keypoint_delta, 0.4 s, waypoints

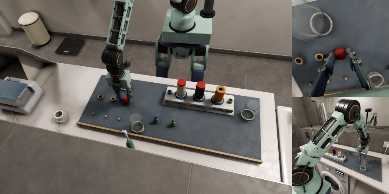R -188 865 618, 0 100 0, 98 0 -20, 36. Base. Camera 914, -8 81 58, 100 9 0

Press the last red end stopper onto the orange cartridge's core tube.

R513425499510501497491501501 B500500500
